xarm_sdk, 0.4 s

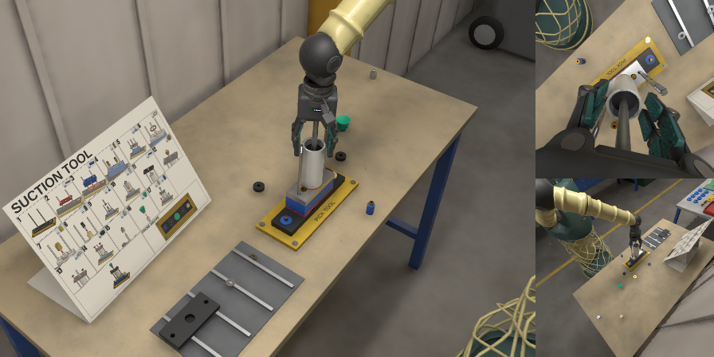R 734 -29 201, 0 0 -100, 96 29 0, 60. Base. Camera 501 951 1058, 24 -68 -69, -94 -34 1
arm.set_servo_cartesian([734.3, -29.1, 201.4, 179.9, -0.2, 106.9])
arm.set_gripper_position(457)
base.move(0.0, 0.0, 0.0)

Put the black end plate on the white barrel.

arm.set_servo_cartesian([733.5, -29.1, 256.4, 180.0, -0.1, 106.9])
